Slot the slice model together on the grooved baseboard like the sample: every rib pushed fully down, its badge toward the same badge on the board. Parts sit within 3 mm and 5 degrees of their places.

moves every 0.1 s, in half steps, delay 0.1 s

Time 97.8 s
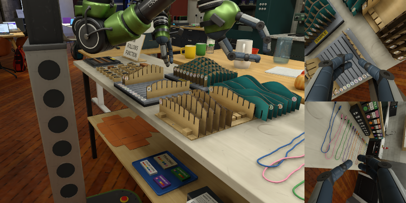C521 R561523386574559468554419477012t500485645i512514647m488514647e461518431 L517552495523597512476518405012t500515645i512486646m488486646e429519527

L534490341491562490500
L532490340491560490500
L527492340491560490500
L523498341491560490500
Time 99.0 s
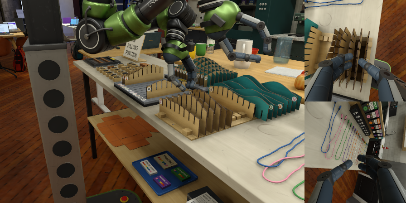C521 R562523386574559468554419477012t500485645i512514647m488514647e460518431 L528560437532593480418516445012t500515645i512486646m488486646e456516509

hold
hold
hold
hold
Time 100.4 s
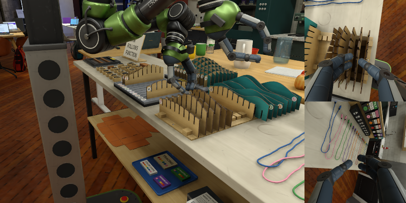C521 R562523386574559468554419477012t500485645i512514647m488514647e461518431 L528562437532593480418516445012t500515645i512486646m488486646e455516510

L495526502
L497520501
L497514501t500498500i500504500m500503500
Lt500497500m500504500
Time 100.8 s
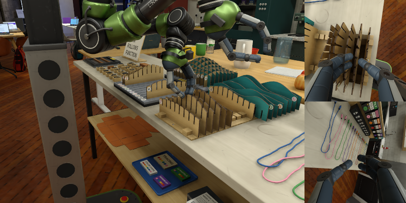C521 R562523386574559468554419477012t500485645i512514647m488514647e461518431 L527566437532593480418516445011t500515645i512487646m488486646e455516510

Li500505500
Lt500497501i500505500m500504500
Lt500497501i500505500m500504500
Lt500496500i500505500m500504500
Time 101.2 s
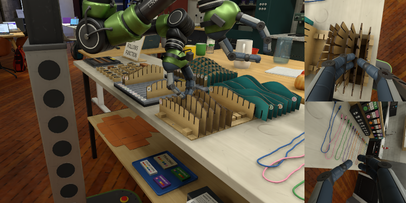C521 R562523386574559468554419477012t500485645i512514647m488514647e461518431 L527567437532593480418516445003t500512646i512492647m488491646e455516510

Lt500500499i500501500m500504500
Lt500495498i500504498m500503499
Lt500484492i500512494m500510495
Lt500475486i500519490m500517491
L497496501t500473484i500521488m500519489
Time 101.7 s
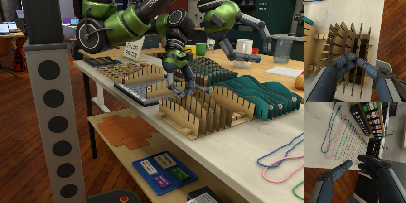C521 R562523386574559468554419477012t500485645i512514647m488514647e461518431 L527567437532593480418516445000t500510645i512494646m488493646e455516510

L497488501t500475485
L497476501t500476486
L497456501
L497438501
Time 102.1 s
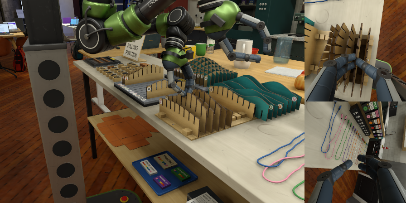C521 R562523386574559468554419477012t500485645i512514647m488514647e461518431 L527565437532593480418516445000t500509644i512494646m488494646e455516510

L497412501
L497390501
L498364499
L497350507498496499500
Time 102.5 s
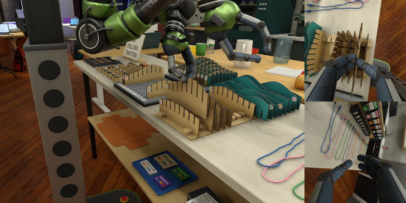C521 R562523386575559468554419477012t500485645i512514647m488514647e461518431 L527547437532593480418516445000t500509644i512494646m488494646e457515508

L490362539498478499500
L482394581500458500500
L470446624502440501500
L462490649503432503500
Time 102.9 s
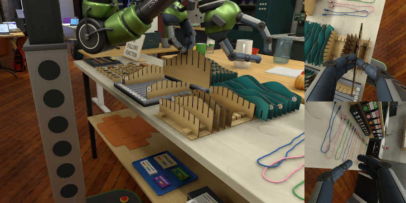C521 R562523386574559468554419477012t500485645i512514647m488514647e460518431 L526529444535592484426516434000t500509644i512494646m488494646e458515508

L458520660503428503500
L457534662501428503500
L457538662502428501500
L455540661502430501500
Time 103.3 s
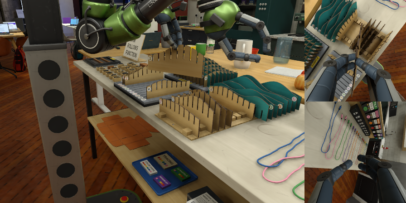C521 R561523386575559468554419477012t500485645i512514647m488514647e460518431 L520532471536593499458515411000t500509644i512494646m488494646e443519520

L451540659502432501500
L449538661502432501500
L445538659502432501500
L443538658502434501500
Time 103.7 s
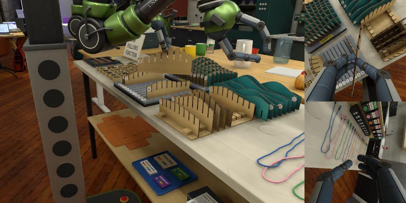C521 R561523386575559468554419477012t500485645i512514647m488514647e461518431 L513538497533593513495515401000t500509644i512494646m488494646e422518529

L439538657502436501500
L438538654502436501500
L440540644502440501500
L444544630502446501500
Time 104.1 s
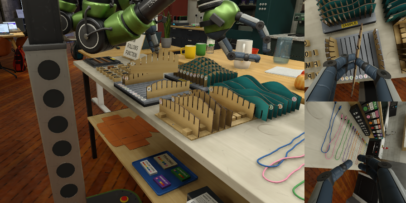C521 R561523386575559468554419477012t500485645i512514647m488514647e461518431 L503545523525594523531515406000t500509644i512494646m488494646e402514526

L453550604504458502500
L463556578504468502500
L477558549502480501500
L489554526
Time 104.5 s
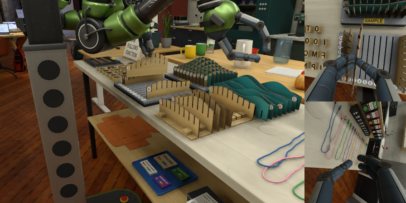C521 R561523386575559468554419477012t500485645i512514647m488514647e461518431 L495553540518594529552516416000t500509644i512494646m488494646e395510513

L495542511t500477487i500522488m500520489
L498528504
L499514502
L498508499
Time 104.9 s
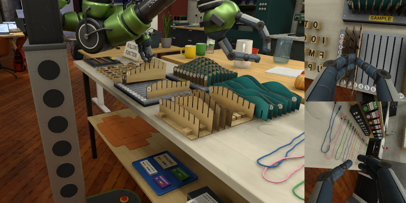C521 R561523386575559468554419477012t500485645i512514647m488514647e461518431 L494559543518594530554516418000t500509644i512494646m488494646e394509510

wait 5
L500498500
L501498498
hold
hold
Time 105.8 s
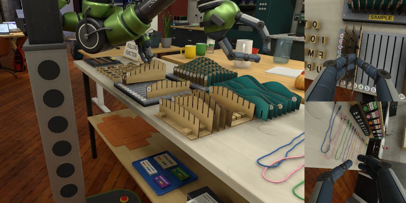C521 R561523386575559468554419477012t500485645i512514647m488514647e461518431 L494560542518594530554516418000t500509644i512494646m488494646e394509510

L500500500
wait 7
L500504500
L500508500497498501500
L500512500
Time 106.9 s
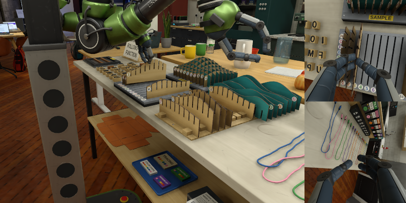C521 R561523386575559468554419477012t500485645i512514647m488514647e461518431 L495560542518594530554516418000t500509644i512494646m488494646e394509511

L499514502
L501514503
L505512504501500498500
L502510501502500496500
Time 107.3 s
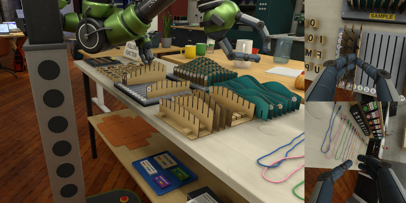C521 R561523386575559468554419477012t500485645i512514647m488514647e461518431 L495563543517594529555515418000t500509644i512494646m488494646e395510510

L496508498505500493500
L491512496t500478488
L491512496502500494500
L494510498
